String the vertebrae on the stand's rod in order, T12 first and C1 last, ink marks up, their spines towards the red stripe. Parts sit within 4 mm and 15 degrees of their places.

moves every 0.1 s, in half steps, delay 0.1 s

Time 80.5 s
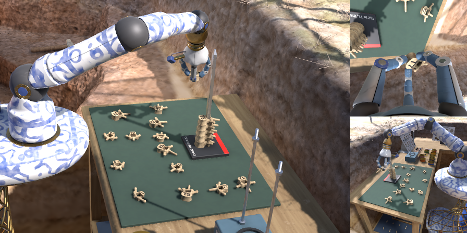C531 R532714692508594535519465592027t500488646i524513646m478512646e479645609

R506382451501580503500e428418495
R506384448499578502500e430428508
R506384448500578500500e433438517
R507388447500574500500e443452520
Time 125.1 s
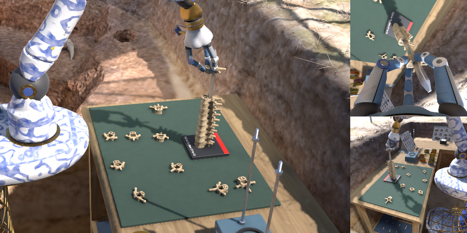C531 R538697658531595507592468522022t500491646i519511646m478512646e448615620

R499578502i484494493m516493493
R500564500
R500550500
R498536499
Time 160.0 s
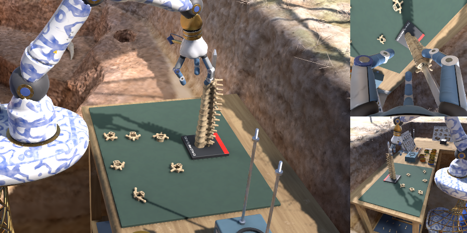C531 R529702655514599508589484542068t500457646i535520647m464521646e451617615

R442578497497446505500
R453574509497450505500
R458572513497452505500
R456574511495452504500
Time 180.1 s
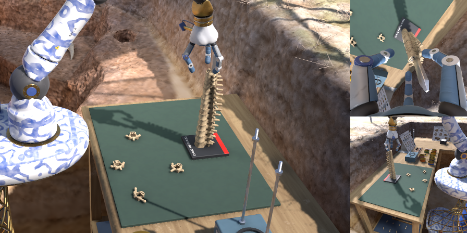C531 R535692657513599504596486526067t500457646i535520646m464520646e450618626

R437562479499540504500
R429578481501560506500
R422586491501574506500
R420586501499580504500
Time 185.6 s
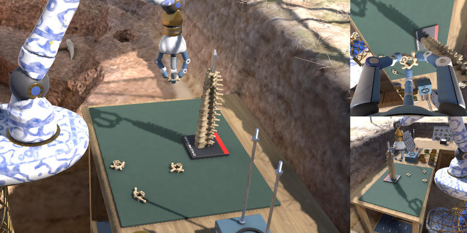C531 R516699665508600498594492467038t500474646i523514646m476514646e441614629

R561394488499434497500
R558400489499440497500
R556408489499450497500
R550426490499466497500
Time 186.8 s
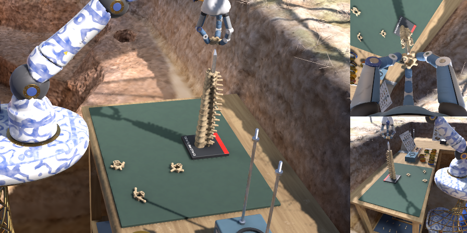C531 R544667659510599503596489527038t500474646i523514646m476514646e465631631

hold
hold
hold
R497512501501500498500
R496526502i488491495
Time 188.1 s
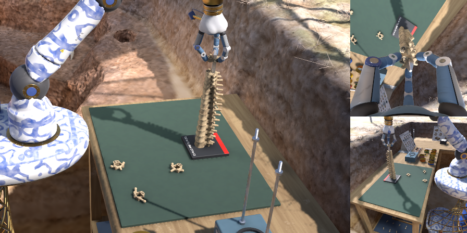C531 R544685659511599504596488527038t500474646i523514646m476514646e460625629

R500532500
R500522500
R500510500
hold
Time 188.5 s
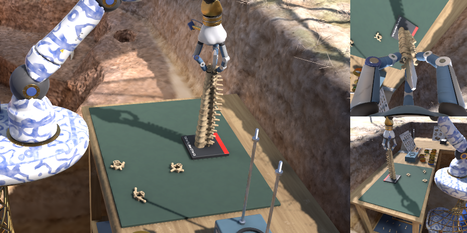C531 R544691660511599504596488527038t500474646i523513646m476514646e460625629

hold
Rt500493500i504502500m495503500
Rt500494499i504502499m496502499
Ri503502499
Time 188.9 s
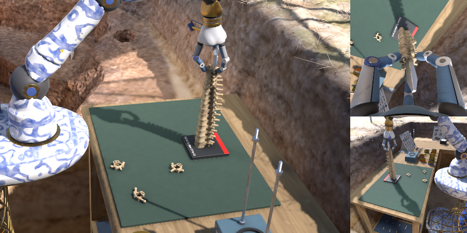C531 R544692660511599504596488527044t500470646i525514646m473515645e460625629

Rt500493500i504503500m495503500
Rt500490501i506504501m493504501
Ri507504501m493505501
Ri507504501m495504501
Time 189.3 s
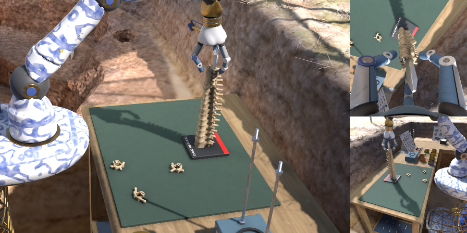C531 R544692660511599504596488527060t500460646i531518646m467519646e460625629

Rm497502501
hold
hold
R489486498
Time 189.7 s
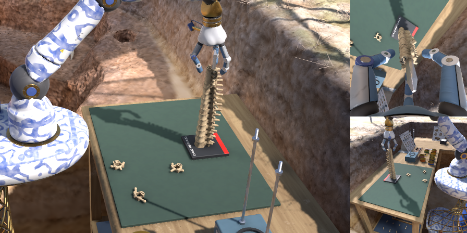C531 R544692660511599504596488527066t500459646i535520646m464521647e460625629

R477474494
R468474490
R463486487
R451510484
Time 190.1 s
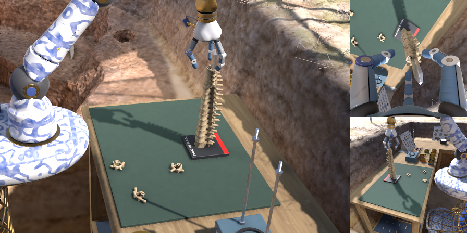C531 R537687658512599504596488527067t500459646i535520646m464521647e453620627

R437532479
R422550472
R415564469500502500500
R417574466501512503500
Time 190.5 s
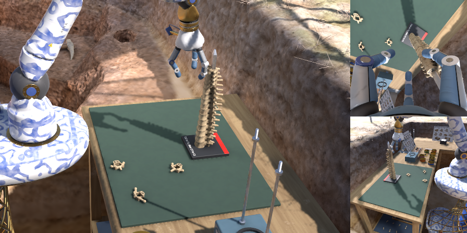C531 R522697652513599504596487526067t500459646i535520646m464521647e440612622

R423578465499526504500
R433578467499544504500
R439574469499562504500
R441578465500574507500
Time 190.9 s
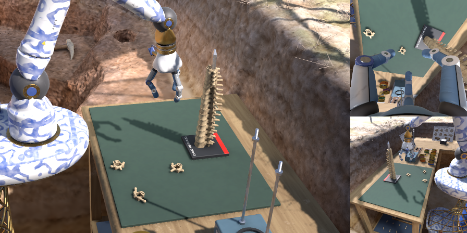C531 R506714645511599500599489494067t500459646i535520646m464521647e434609621

R444586462501580506500
R456596461501584506500
R471600461503584507500
R485598461502574504500
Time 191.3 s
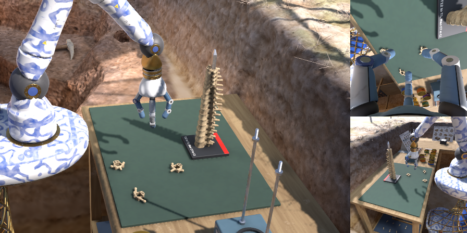C531 R497735636505600497578495437067t500459646i535520646m464521647e440612624

R493590464502562501500
R495576475502542501500
R498562484502520501500
R500544493500506500500
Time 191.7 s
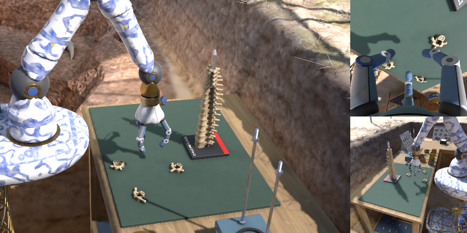C531 R496753630502600497553497415067t500459646i535520646m464521647e452619628

R500528500
R499514502501500498500
hold
hold
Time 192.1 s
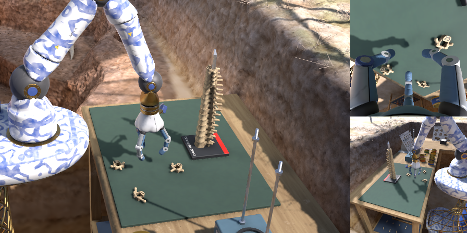C531 R495757630503600498552497415067t500459646i535520646m464521647e455622628

hold
B499500500
B490500500
B475501500
B461502500
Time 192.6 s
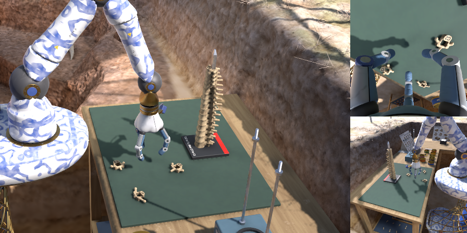C531 R493757629502600498552497415067t500459646i535520646m464521647e450622627

B454503500
B455503500
B464502500
B479501500
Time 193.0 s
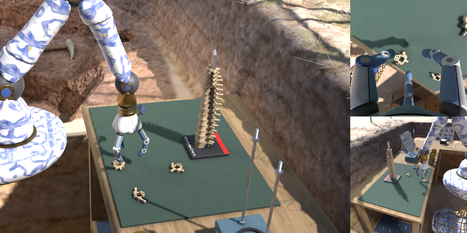C531 R476757626503600498552497415067t500459646i535520646m464521647e436622624

hold
hold
hold
hold
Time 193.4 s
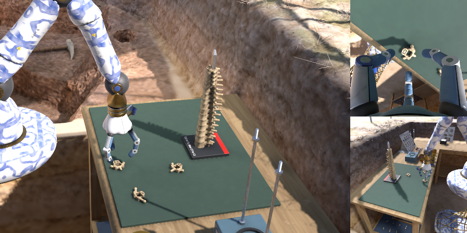C531 R471757625503600498552497415067t500459646i535520646m464521647e431622623

hold
hold
R499514497t500502500i498499500m503499500
R501530496t500505500i496498500m504498500
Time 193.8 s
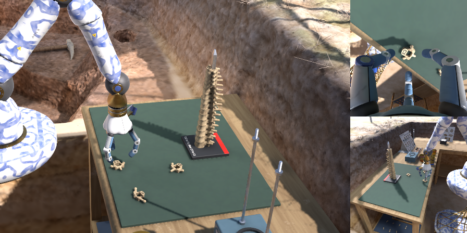C531 R471757625503600498552497415067t500459646i535520646m464521647e432622623

R501538496m504498500
R499536497t500505500i496498500m504497500
R500528500t500505500i496498500m504497500
R500518500t500505500i496498500m504497500
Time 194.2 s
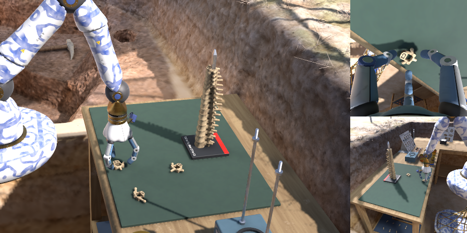C531 R471764624502600498552497415058t500464646i532519646m468519647e436626623

R500510500t500505500i496498500m505498500
Rt500505500i496498500m505498500
Rt500505500i496498500m505498500
Rt500505500i496497500m504497500
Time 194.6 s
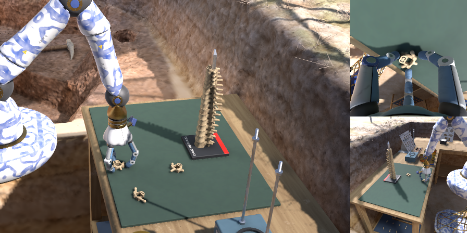C531 R471767624503600498552497415046t500470646i527516646m473516647e438628624

Rt500505500i496497500m504497500
Rt500501500i499499500m501499500
Rt500505498i494496498m507496497
Rt500509496i488493495m513492494
Rt500512495i485491493m516491493
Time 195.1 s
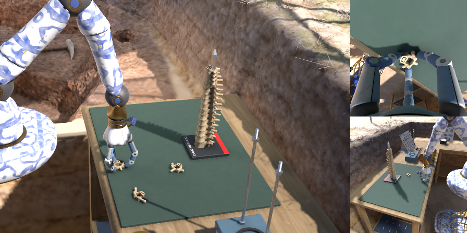C531 R471767624503600498552497415039t500473647i525514647m477514647e438628624

hold
R500496500m514492494
R500482500
R502464501
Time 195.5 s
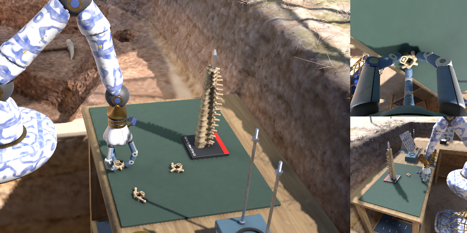C531 R471766624503600498552497415037t500474646i524514646m477514646e437627623

R509438504
R519416508
R532402514
R543396519
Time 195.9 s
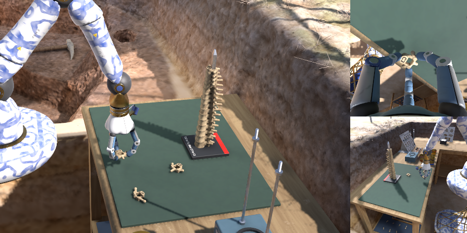C531 R474751625503600498552497415037t500474646i524514646m477514646e426618622

R549392521
R550390519500498500500
R549392521500484500500
R549392521497466501500
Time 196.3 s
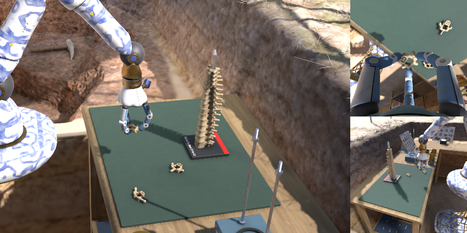C531 R484727630503600498554497416037t500474646i524514646m477514646e418613620

R551392520497448498500
R551392520497434498500
R550392522497428498500
R550394522497428498500
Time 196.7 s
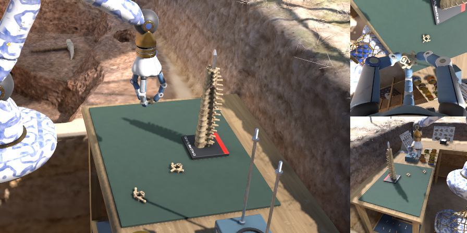C531 R495704634506600498583494445037t500474646i524514646m477514646e417612618

R550394522499426497500
R551394520499426497500
R550402519499432497500
R547412520501440496500
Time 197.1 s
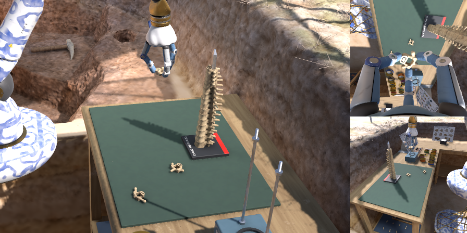C531 R506680639509600500600491496037t500474646i524514646m477514646e422615618

R543430519501454498500
R541448518501470498500
R544474517501484498500
R543496519500492500500
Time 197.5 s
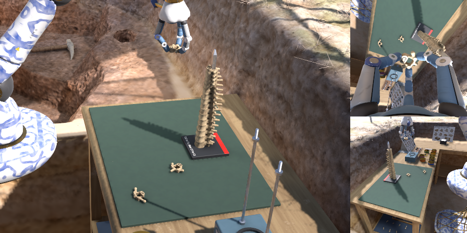C531 R514667643510599503597489524037t500474646i524514646m477514646e430620619

R537508517500496500500
R527508513
R513504506
hold
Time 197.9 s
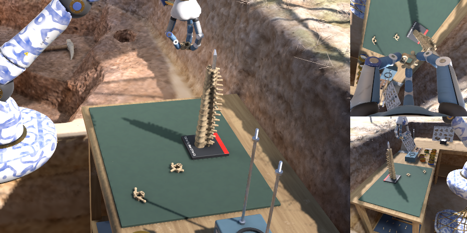C531 R521667646510599504596489528037t500474646i524514646m477514646e440629623

hold
hold
B502501500
B509502500
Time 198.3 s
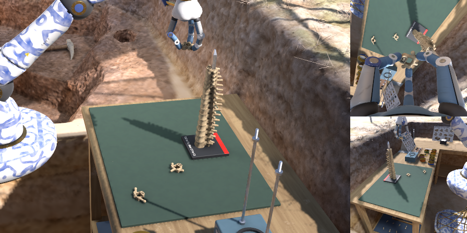C531 R522667646510599504596489528037t500474646i524514646m477514646e441630623

B518505500
B527507500
Rm513491494 B532509500
B534510500
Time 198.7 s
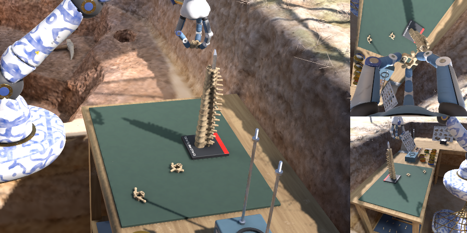C531 R530667651510599504596489528037t500474646i524514646m477514646e447630627

B533510500
B529508500
B522506500
B514504500
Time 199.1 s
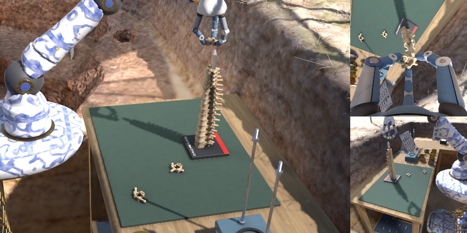C531 R543668659510599504596489528037t500474646i524514646m477513646e461630635

hold
hold
hold
hold
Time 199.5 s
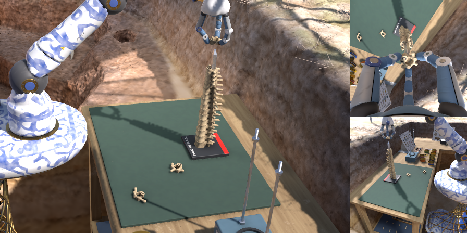C531 R543667659510599504596489528037t500474646i524514646m477513646e462630636

hold
hold
R499514497502498501500
R501530498501494503500
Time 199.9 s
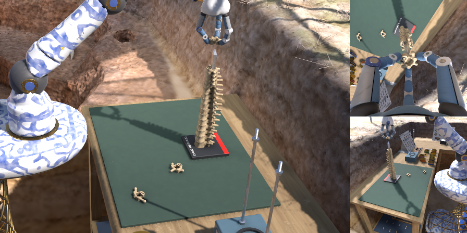C531 R544669660510599504595489528037t500474646i524514646m477513646e462629636

R501536498
R500538500
R498540499
R500544500
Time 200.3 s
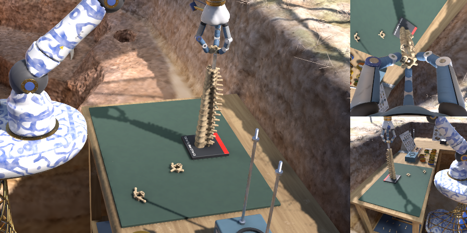C531 R544677659509600504595490530037t500474646i524514646m477513646e460628635

R500546500
R500546500
R498538499
R498526499
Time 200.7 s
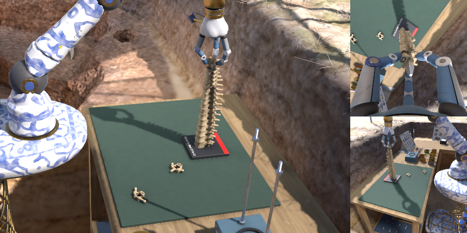C531 R544687659509600504595490530037t500474646i524514646m477513646e459627635

R500512500
R500502500
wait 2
Rt500493500i505503500m496502500
Rt500494499i504502499
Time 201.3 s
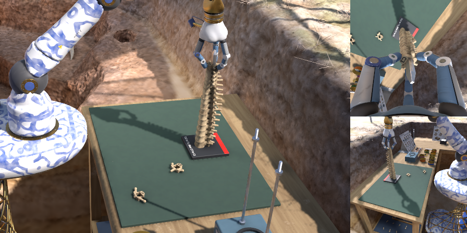C531 R544688659509600504595490530037t500474646i523514646m477513646e459626635

Rm497502499
Rt500493500i505503500m496502499
Rt500490501i507504501m495503500
Ri507504501m494504501
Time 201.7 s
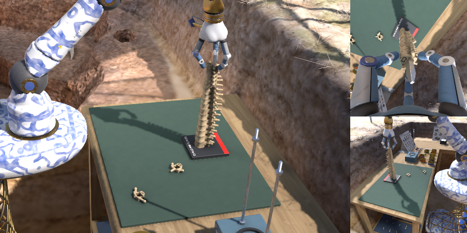C531 R544688659509600504595490530050t500466646i529517645m473515645e459626635

Ri506503501m493504501
Rm494504501
hold
hold
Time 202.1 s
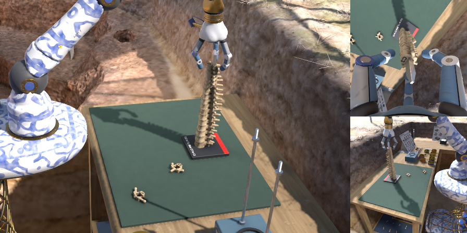C531 R544688659509600504595490530065t500459646i535520646m465520647e459626635

hold
R489486498
R477474494
R468476490
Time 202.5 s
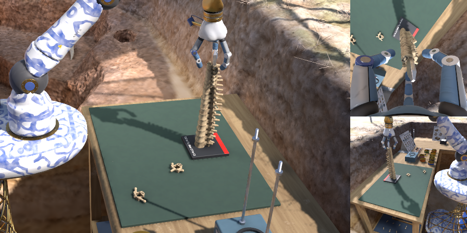C531 R541686659509600504595490530066t500459646i535521646m464521647e457624634

R462488489500504500500
R449512483499518502500
R435534478499534502500
R431546477499554502500
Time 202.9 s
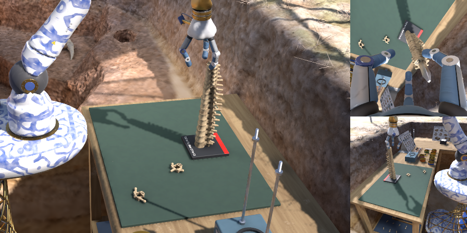C531 R531688655509600503598490517067t500459646i535521646m464521647e446616632

R432552476501574503500
R435556475501584503500
R440558474501586503500
R451562472501586503500
